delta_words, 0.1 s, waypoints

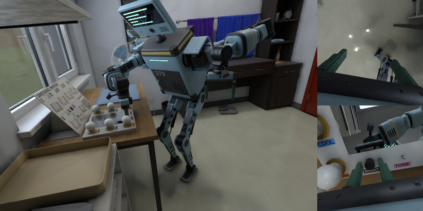R -227 425 887, 1 100 0, -24 1 97, 38. L 275 302 772, 1 100 0, -95 1 33, 110. Base. Camera 474, -3 39 92, 100 9 0

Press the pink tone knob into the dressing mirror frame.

R left 7 up 43 away 14 tipaway 0 L right 0 tipaway 0 B500500500
